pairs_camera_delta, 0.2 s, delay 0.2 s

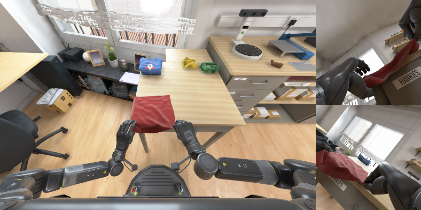R 90 114 561, -20 -3 98, -23 -97 -7, 0, tips 13 41 125, 20 49 125, 4 49 125, -13 47 122, -28 48 109. L -133 122 614, 34 -63 70, -6 72 69, 51, tips 15 -14 124, 21 -80 125, 4 -81 125, -13 -80 122, -28 -81 109. Base. Head 0 49. Camera 1332, 0 -60 -80

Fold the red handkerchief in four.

R: position x=+0 y=+0 z=+0 thumb thumb_x=+4 thumb_y=+19 thumb_z=-7 index index_x=+0 index_y=-10 index_z=-4 middle middle_x=+0 middle_y=-5 middle_z=-2 little little_x=+0 little_y=+0 little_z=+0 | L: position x=+0 y=+8 z=-13 rotation rx=-0.2 ry=+0.1 rz=+0.0 grip=-10 thumb thumb_x=+1 thumb_y=-5 thumb_z=+0 index index_x=+0 index_y=+6 index_z=+0 middle middle_x=+0 middle_y=+5 middle_z=+0 ring ring_x=+0 ring_y=+7 ring_z=+0 little little_x=+0 little_y=+7 little_z=+0 | base forward=+0 left=+0 turn_left=+0.0
